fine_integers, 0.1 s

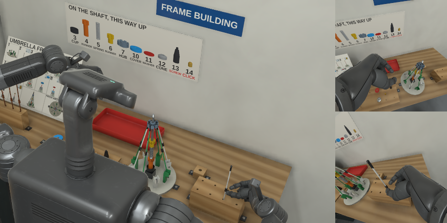R 500 -257 145, 9 83 -56, 99 -10 0, 4, tips 15 33 124, 15 61 125, 7 43 74, -10 40 66, -22 39 59. L 489 252 380, 4 -50 -86, -100 -8 0, 6, tips 15 -32 124, 15 -62 126, 6 -44 74, -10 -40 66, -22 -39 60. Base. Camera -572 -457 1247, 74 32 -59, 44 -90 6
50049,-25680,14517,-17250,-15560,-9235,446,1543,3273,12390,1539,6110,12547,663,4327,7429,-996,4028,6612,-2160,3909,5935,48854,25173,38031,20104,-18539,5473,583,1489,-3180,12436,1533,-6160,12550,638,-4367,7399,-1003,-4011,6595,-2175,-3911,5978,0,0,0

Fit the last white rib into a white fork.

50141,-24613,13944,-17255,-15534,-9283,481,1543,3240,12394,1517,6032,12545,659,4312,7420,-1004,4034,6580,-2137,3909,5942,48847,25184,38029,20094,-18527,5475,571,1485,-3200,12433,1481,-6163,12542,632,-4335,7363,-1004,-4010,6605,-2153,-3914,5986,1,-3,-1
